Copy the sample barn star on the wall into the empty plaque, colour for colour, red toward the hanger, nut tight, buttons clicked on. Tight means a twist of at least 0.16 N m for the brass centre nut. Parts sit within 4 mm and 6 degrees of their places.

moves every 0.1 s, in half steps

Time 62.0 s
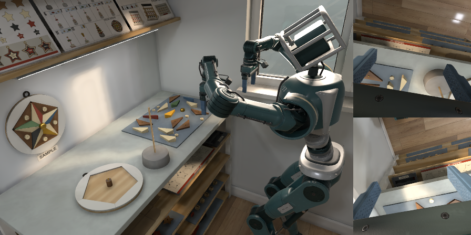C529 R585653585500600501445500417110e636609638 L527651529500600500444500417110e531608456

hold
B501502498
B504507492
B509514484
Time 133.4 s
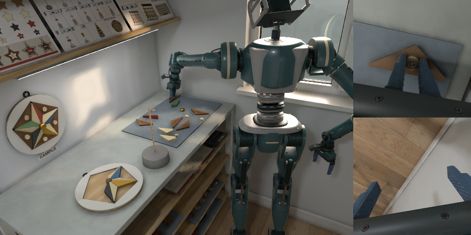C529 R692776561500600500475500597110e707659522 L474710698482598512554500584020e491621626

L500516500
L500516500
hold
hold
L500508500498502498500
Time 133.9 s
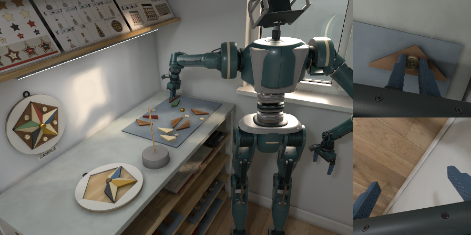C529 R692777561499600500475500597110e707659522 L474710698482598512554500584020e491622626

L500498500
L500482500
L500462500500500500500
L500452500
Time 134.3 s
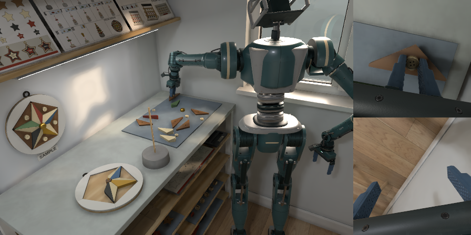C529 R692776561500600500475500597110e707659522 L475705698483598512555500584020e490620625

L500458500
L498476500
hold
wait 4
L502500500
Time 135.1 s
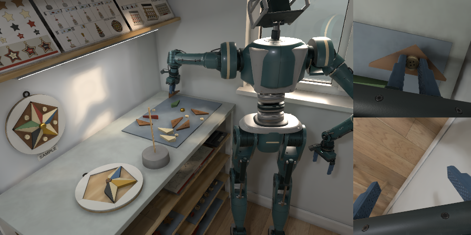C529 R692776561500600500475500597110e707659522 L474700698483598511555500584020e488617623

hold
hold
hold
B496502505
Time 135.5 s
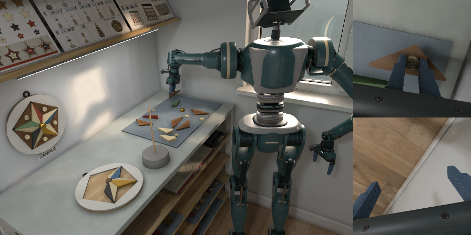C529 R692776561500600500475500597110e707659522 L474700698483598511555500584020e489617623

B486508519
B472516537
B462522550
B458524555
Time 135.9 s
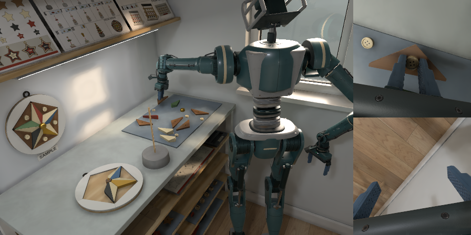C529 R683776559500600500464500593110e703659522 L451701669482598509544500590020e476617602

B463521550
B474515536
B488507517
B494505510
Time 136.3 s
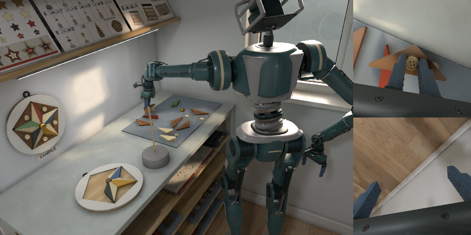C529 R676776556500600500455500589110e699659522 L435700645481598508536499593020e464617575

B489510519
B479518534
B471525544
B469528548
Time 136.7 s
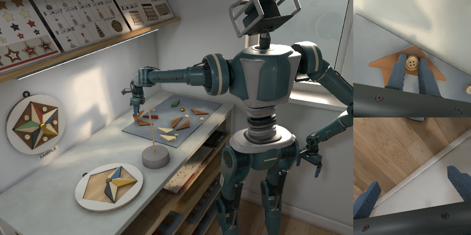C529 R666776555500600500446500584110e694659523 L417700617480598506526500597020e456617555

B471526546
B476520537
B485513523
hold
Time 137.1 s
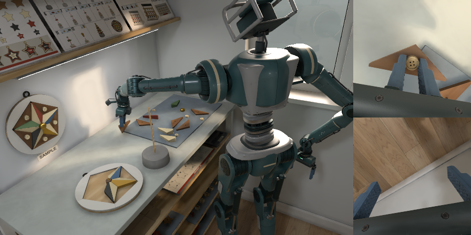C529 R658776552500600500438500579110e687659522 L404700590480598504517499599020e447617528

hold
hold
hold
hold
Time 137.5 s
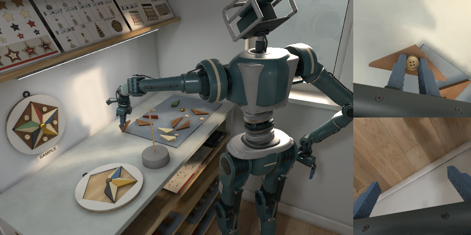C529 R658776552500600500438500579110e687659523 L404700592480598504517500599020e447617529

hold
hold
hold
L503478488500498500500
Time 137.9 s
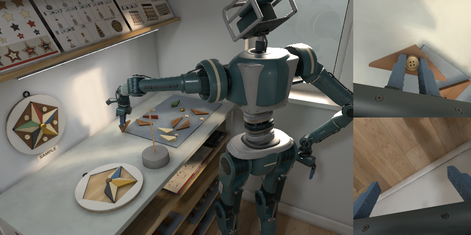C529 R658776552500600500438500579110e687659523 L404700592480598504517500599020e447617528

L505460472500492500500
L511464438500484500500
L517480405500476500500
L520488383500472500500
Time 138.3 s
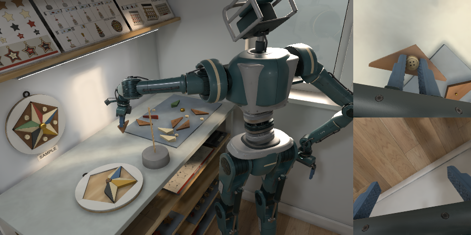C529 R658776552500600500438500579110e687659523 L407694576479598501503499600020e445613513

L522490377500470500500
L524494375500468500500
L524496375500468500500
L524498375498468498500
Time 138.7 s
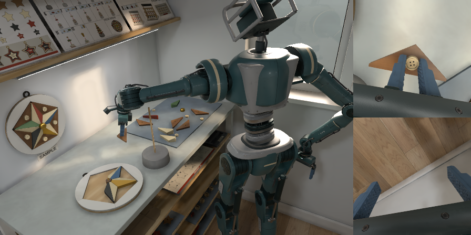C529 R658776552500600500438500579110e687659523 L413693548479598497480499598020e448613488

L522500375498468498500e543504398
L522504375500468500500e551506400
L524506375500470500500e557500405
L524508377500470500500e560494415
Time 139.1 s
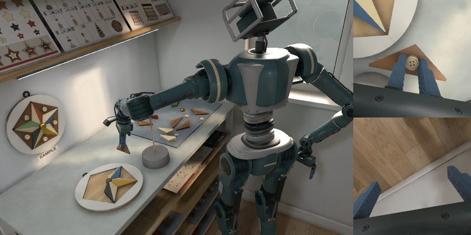C529 R658776552500600500438500579110e687659523 L418694522481598492457499590020e459613466

L524512375498468500500e564496423
L522512377498470500500e568496429
L522512383500472500500e565492439
L519512409500478500500e554492457
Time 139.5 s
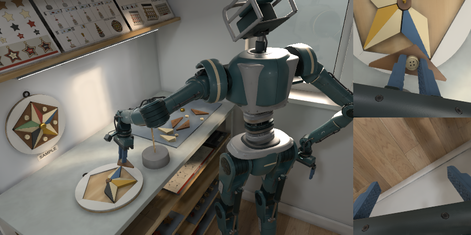C529 R658776552500600500438500579110e687659523 L423697496483598488438499579020e473612450

L513508441498484500500e533496476
L505504472
hold
hold
hold
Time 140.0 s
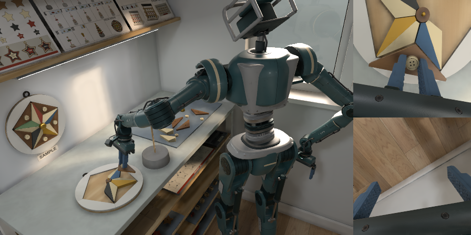C529 R658776552500600500438500579110e687659523 L424697491484598486435500576020e478611447

hold
hold
L498498502
hold
L500500502
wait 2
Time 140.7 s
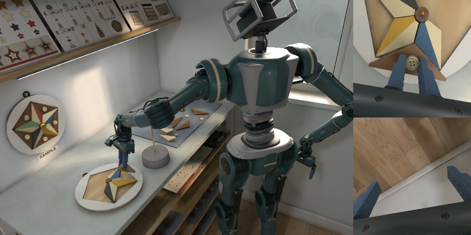C529 R658776552500600500438500579110e687659523 L424697491484598486435500576020e477611447

L502520502
L502540504
L500544502
L500536500e492516508
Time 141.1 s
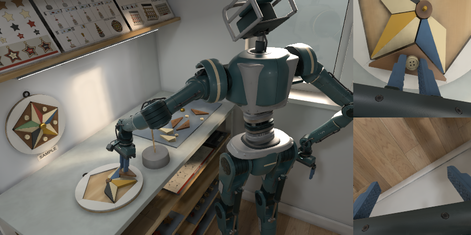C529 R658776552500600500438500579110e687659523 L424705491484598486435500576020e475612449

L500524500e496514504
L500516500e496508504
L500510498e498504502
L498506498e498502502
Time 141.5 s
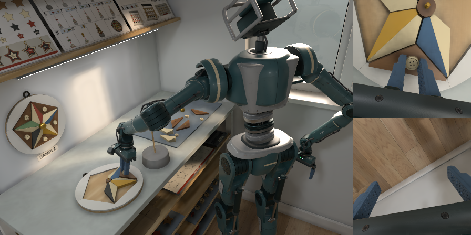C529 R658776552500600500438500579110e687659523 L424708491484598486435500576020e474614450

L498506498e498502502
L498506498e498502502
L500508500e498502502
L500508500e496502504
